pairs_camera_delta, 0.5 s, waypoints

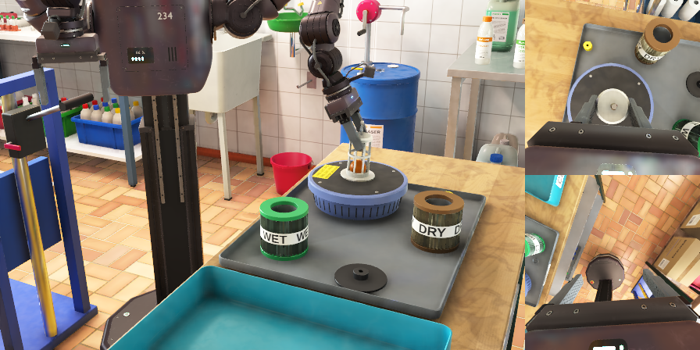R -374 -156 1216, 2 92 38, -100 5 -8, 110. L 238 -83 1467, 44 88 17, -39 36 -85, 54. Base. Camera 660, -2 -93 -38

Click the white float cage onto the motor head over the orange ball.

R: position x=+0 y=+0 z=+0 rotation rx=+0.0 ry=+0.0 rz=+0.0 | L: position x=-2 y=+2 z=+1 rotation rx=-0.9 ry=+0.8 rz=-1.8 grip=-8 | base forward=+0 left=+0 turn_left=+0.0
